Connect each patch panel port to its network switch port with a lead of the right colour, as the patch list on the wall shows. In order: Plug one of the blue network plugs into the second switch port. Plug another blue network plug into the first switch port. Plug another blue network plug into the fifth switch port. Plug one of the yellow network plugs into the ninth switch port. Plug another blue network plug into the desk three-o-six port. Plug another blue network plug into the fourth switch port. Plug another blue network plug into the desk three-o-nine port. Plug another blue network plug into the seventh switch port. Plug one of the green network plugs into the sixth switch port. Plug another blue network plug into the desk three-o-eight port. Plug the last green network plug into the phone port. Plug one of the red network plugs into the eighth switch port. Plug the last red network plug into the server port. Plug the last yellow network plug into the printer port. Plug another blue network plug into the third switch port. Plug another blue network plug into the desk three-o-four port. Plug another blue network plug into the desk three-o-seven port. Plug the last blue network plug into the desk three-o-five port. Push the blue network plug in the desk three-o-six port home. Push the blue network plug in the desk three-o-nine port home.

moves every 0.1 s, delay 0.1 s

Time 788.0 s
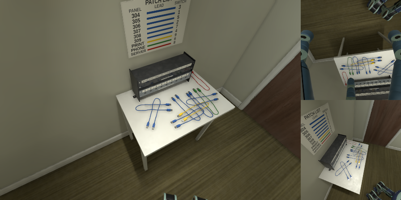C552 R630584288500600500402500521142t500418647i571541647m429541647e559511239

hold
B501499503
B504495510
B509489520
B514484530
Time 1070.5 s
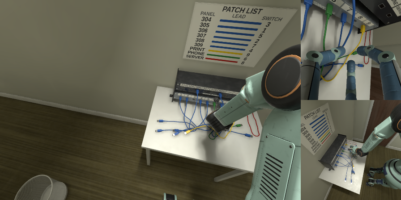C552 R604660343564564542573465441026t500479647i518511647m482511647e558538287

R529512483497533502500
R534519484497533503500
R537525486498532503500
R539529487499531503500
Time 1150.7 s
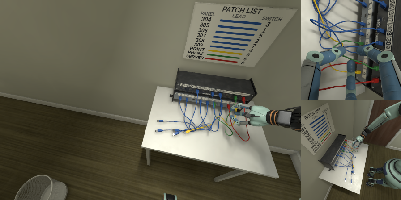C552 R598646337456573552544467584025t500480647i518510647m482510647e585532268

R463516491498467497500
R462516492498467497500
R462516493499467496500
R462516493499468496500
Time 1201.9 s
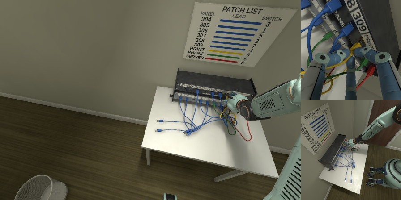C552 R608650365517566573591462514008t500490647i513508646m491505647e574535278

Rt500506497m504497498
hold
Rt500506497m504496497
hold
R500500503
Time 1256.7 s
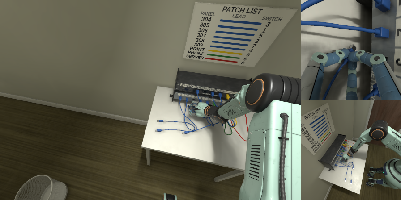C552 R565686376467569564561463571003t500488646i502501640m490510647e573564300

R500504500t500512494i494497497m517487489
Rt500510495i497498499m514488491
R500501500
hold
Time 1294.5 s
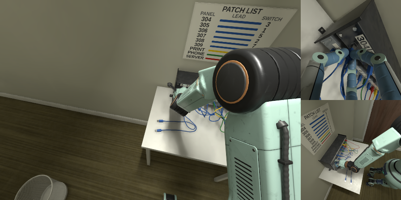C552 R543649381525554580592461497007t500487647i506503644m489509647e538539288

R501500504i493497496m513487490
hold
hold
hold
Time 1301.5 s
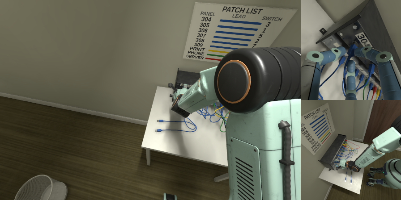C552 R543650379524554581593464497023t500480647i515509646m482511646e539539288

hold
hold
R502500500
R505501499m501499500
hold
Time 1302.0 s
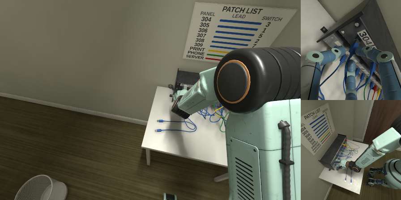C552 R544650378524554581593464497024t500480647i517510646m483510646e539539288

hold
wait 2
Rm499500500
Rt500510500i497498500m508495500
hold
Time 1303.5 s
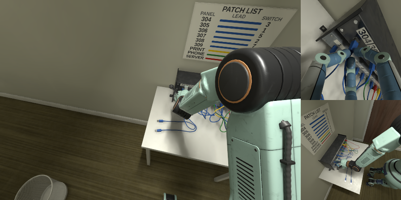C552 R544650378524554581593464497009t500491646i513508647m489507647e539539288

R500499503
R499499506t500502499
R500499509t500501499
R500499511t500499500m504497498
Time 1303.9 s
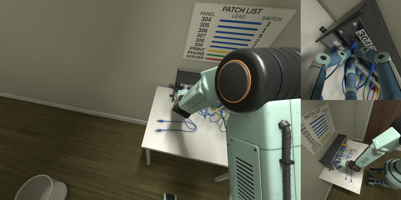C552 R544650380524554581593464497009t500492646i513508647m489507648e539540289

R501499511t500497501m507494497
R501499511t500495503m509492496
R502500511t500495504m511491495
R502501509t500496504m512492494
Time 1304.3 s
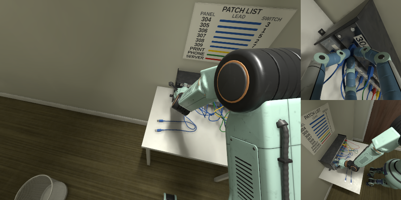C552 R544650382524554581593464497009t500489646i513508647m490505648e539540290

R502500508t500497504m513492493
hold
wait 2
R501500504t500496498m497503498
R500498499t500488497i505503500m491507497
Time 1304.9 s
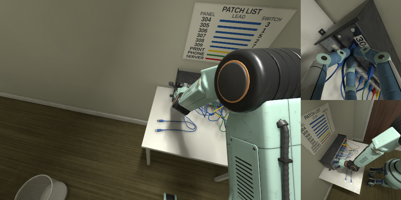C552 R544649382523554581593464497009t500489649i513508647m490505648e539540289

R497494492t500488496m488508498
R494489483500499500500t500491498m489507499
R491484477499492499500t500498500i502501500m496502501
R490485475498484499500t500502501m500499501
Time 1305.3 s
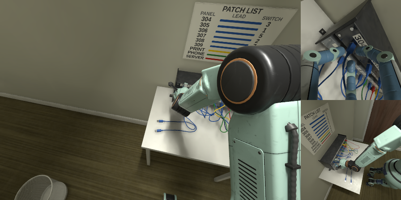C552 R542645377522554581593464499028t500477645i518510646m481512645e540534284

R491494480498477498500
R492504485497471498500t500502501
R492509488497469498500
R492510488497468498500
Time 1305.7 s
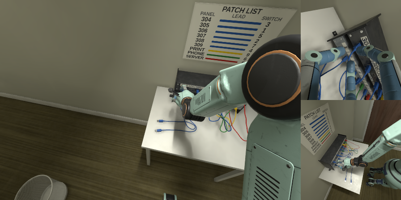C552 R537644369494556582586461533026t500479646i518510646m481510646e547530279

R492510488496468498500
R492510488496468498500m501500501
R492510488496467497500
R492511488496467497500
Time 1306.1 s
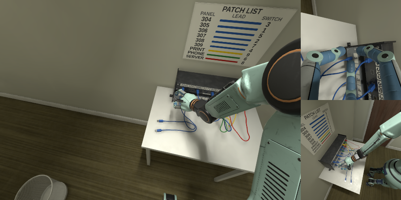C552 R532648364460561569560461570026t500480647i518510646m482510647e555533281

R492515489497468498500
R493521489497468498500
R494530489497468497500
R494539489498468496500
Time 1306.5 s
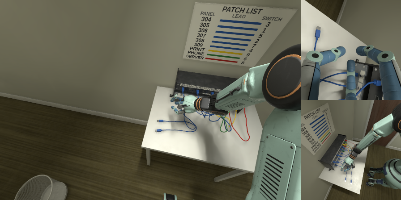C552 R528655358436565541520462590025t500480647i518510646m482510647e560542289

R495545490499470496500
R496544491500473497500
R497537493500478498500
R497527495500484498500
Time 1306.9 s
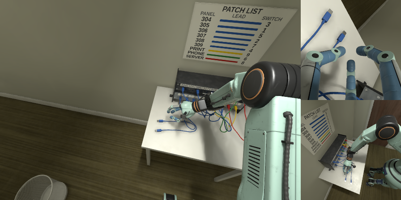C552 R526674353428568511479463591025t500480647i518510646m482510647e562559300

R498514497500492499500
hold
hold
hold
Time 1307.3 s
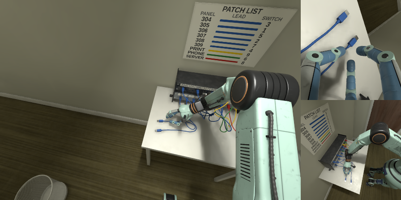C552 R525679352428569503469464588025t500480647i518510646m482510647e562562302

R492504502500499499500
R483507503500498499500
R477510503500497500500
R477512503500498500500
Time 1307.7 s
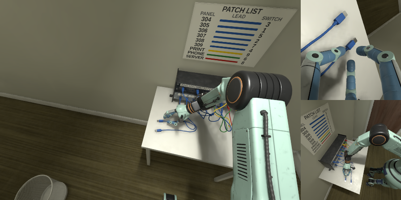C552 R519681352428570501466464587025t500480647i518510646m482510647e558565304

R483512502
R488511501
R493510501500500500500
R495509500
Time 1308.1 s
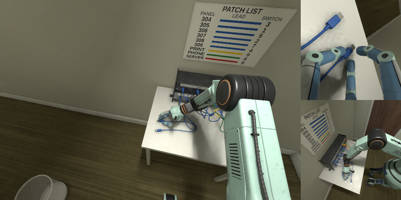C552 R513686353428570500466464587025t500480647i518510646m482510647e555569306

R497505500
hold
R499502500t500498501
Rt500497501m499500500
Rt500502501i496498500m504497500
R499503501t500503501
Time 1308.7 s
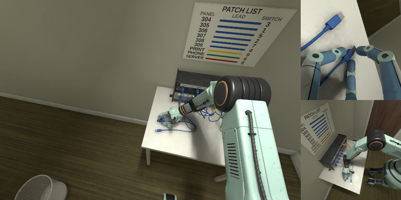C552 R513687353429570500466464587023t500482646i518510646m483510647e555570307

Ri496498500m504497500
Ri496498500m504497500
Ri498499499m503497498
Rt500503499i494497497m507495496
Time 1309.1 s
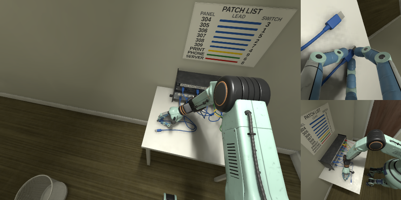C552 R513688353428570500466464587015t500485646i513507647m487509647e555570307

Rt500506497i491495495m510492494
Rt500508496i490494494m511491493
R500502500t500508496m511490493
Rt500509496i495497497m511489493
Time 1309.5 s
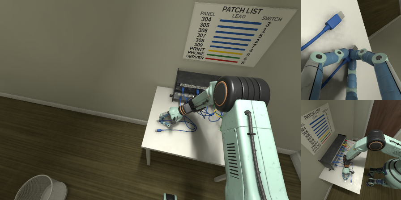C552 R513688353428570500466464587006t500487645i505503642m489509646e555570307

Ri497498499
Rm511488492
hold
hold
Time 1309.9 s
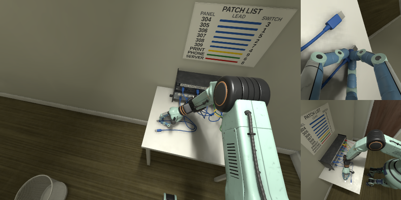C552 R513688353428570500466464587006t500487645i504503642m489509646e555570307

R502494500t500511495i495497497m514486490
R504486498500503500500t500511494i494496496m515485489
R507480492500512500500t500510495i497498498m512486491
R511478485500521500500t500508496i501500500m509487493
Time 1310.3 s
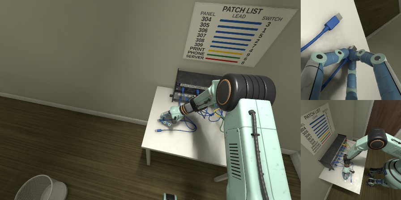C552 R514683352429570506473464589005t500487645i503502641m489509646e556564304

R516477480500527499500i501501501
R519476478500530499500
R523475479500530500500t500509496i499500500m510486492
R527475480499530500500t500508496i499500500m509486493
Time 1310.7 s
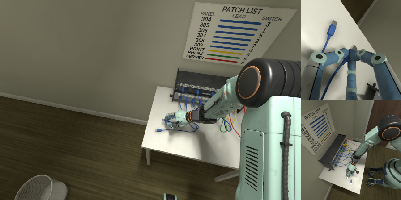C552 R523672344438570535512464593006t500487646i504503642m489509646e558546293

R530476481499528500500t500510495i498499499m510485492
R531476482500527500500t500511494i497498498m512485490
R532476486500527500500t500513493i495497497m514484489
R532476489500527500500
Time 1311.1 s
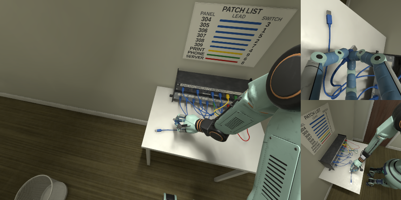C552 R536662337458571557548465580005t500487645i503502641m488508646e559533281

R532477494500527500500i497498498
R532478498500526500500m514483488
R531479503500525500500
R530480507501524500500
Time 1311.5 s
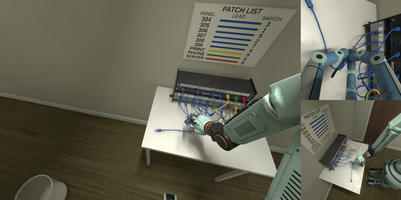C552 R551652335482571568575465556005t500487645i503502641m488508646e557524270

R528482512501522500500
R527484517500520500500
R524488522500517499500i498499499
R521492525501513499500
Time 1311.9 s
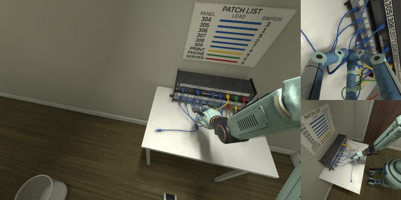C552 R563646342503570571588465532005t500487646i503502641m488508646e556521266

R518495528502510500500
R515498530502508500500i499499499m514483488
R513503534504507498500t500511494i501501501m512483490
R512507537507506498500t499513493i500499500m514482488
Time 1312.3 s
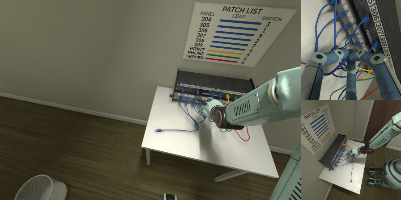C552 R571645355512568572591463519005t500487646i503502641m488508646e556525271

R509509537509504498500
R507510535509502498500
R505507529506501498500t499513493
R504502521
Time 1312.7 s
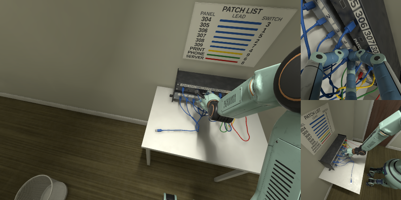C552 R574649369517560578591459511005t500487646i503501641m488507646e557533282

R502499511t499511494i502502501m511484490
Rt499509495i505503503m509487492
Rt499509495
Rt500507497i502501501m507492495
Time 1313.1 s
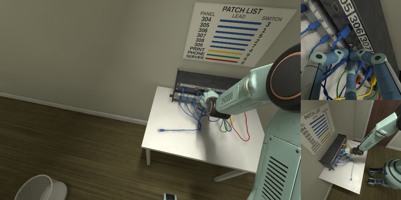C552 R575649372517559579591459511008t500486645i507504643m488507646e558534283

hold
hold
hold
hold
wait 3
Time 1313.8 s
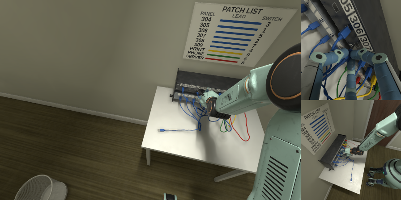C552 R575649372517559579591459511008t500486646i507504643m488508646e558534283

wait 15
Rm507492496
hold
hold
hold
hold
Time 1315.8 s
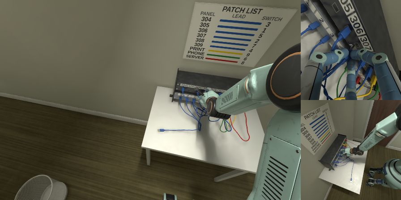C552 R575649372517559579591459511009t500486646i507504643m487508647e558534283

hold
hold
hold
hold
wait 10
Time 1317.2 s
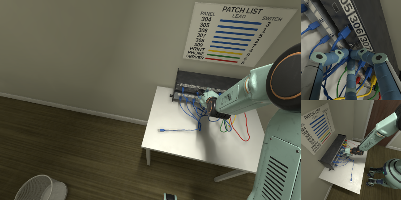C552 R575649372517559579591459511009t500487646i507504643m487508647e558534283

hold
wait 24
Rt500506497m509493495
hold
hold
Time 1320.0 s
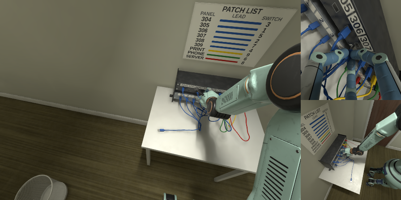C552 R575649372517559579591459511008t500487645i507504643m488509647e558534283

hold
R501500503496502498500
R502499505491503496500
R501499506489503496500i498499499m508491495
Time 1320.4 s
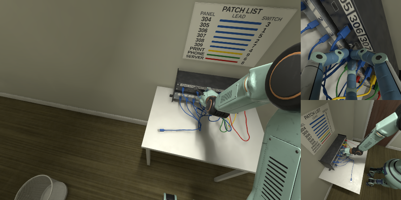C552 R576649373521563575590457511008t500487645i507504643m488509647e556534283

R500499506490503496500
R500499504i500500499
R500500502498501499500
R500500500i501501500m507491495
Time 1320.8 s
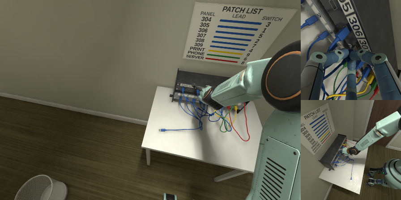C552 R576649375525569568588455513007t500487645i506503642m488509647e555534283

hold
hold
hold
hold
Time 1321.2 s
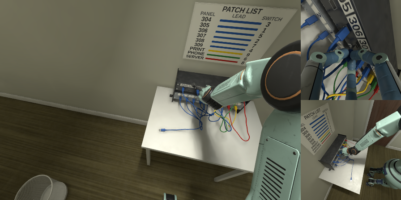C552 R576649375526569568588455513008t500487645i506504642m488509647e555534283

hold
hold
hold
hold
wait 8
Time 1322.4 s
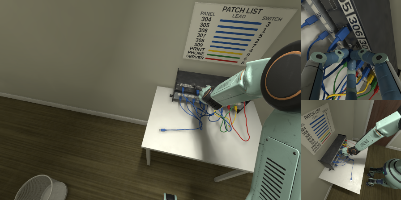C552 R576649375526569568588455513008t500487645i506504642m488509647e555534283

hold
hold
hold
hold
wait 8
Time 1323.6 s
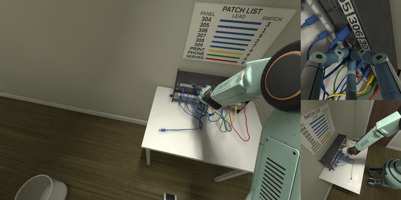C552 R576649375526569568588455513008t500487645i506504642m488509647e555534283

hold
hold
hold
hold
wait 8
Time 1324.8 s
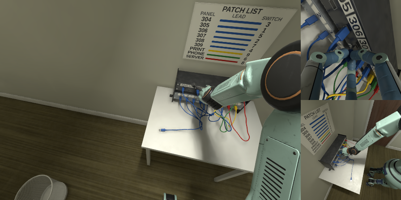C552 R576649375526569568588455513008t500487645i506504642m488509647e555534283

hold
hold
hold
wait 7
R500500502
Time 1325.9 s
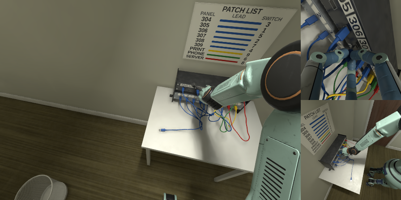C552 R576649375526569568588455513008t500487645i506504642m488509647e555534283

R501500504
R501501504
R501500504
hold
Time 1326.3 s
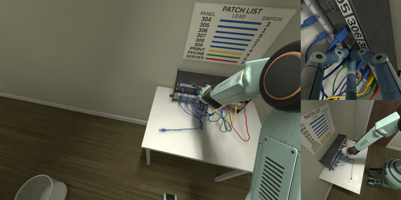C552 R576649376526569568588455513008t500487645i506504642m488508647e555534284

Ri499499500m508490495
Rt500508496i497498499m510489493
Rt500509496i496497498m511488492
Rt500510495i495497497m513487491
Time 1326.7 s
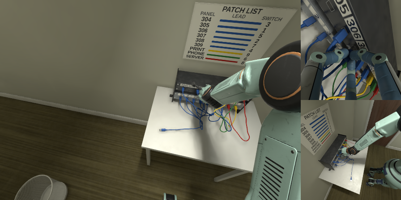C552 R576649376526569568588455513006t500487645i504502642m488508647e555534284

Rt500512494i495497496m514486490
Rt500513493i494497496m516485488
R501501503i495497497m516485489
R501501504i496498498
R501500506
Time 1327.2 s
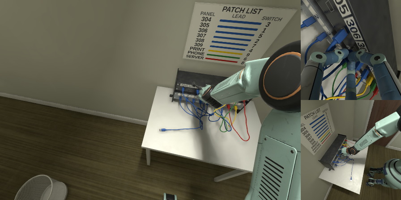C552 R576649377526569568588455513004t500487645i502501640m487507646e555535284

R502501507
hold
hold
Ri498499499
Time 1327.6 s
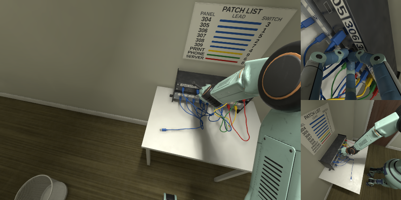C552 R576649378526569568588455513004t500487645i502501640m487507647e555535284

hold
hold
R501500505
R501499506
hold
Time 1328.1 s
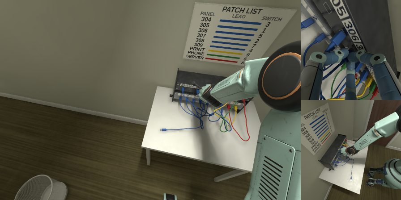C552 R576648378526569568588455513004t500487645i502501640m487507647e555535285

hold
Rt499513493i499499500m518487488
hold
hold
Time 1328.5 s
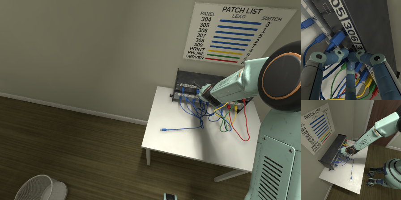C552 R576648378526569568588455513004t500487645i501501640m487507647e555535285

hold
R501501502t499510495i500499500m514490491
R501501500t500503499m505497498
R501500499t500499500i501500500m499500500
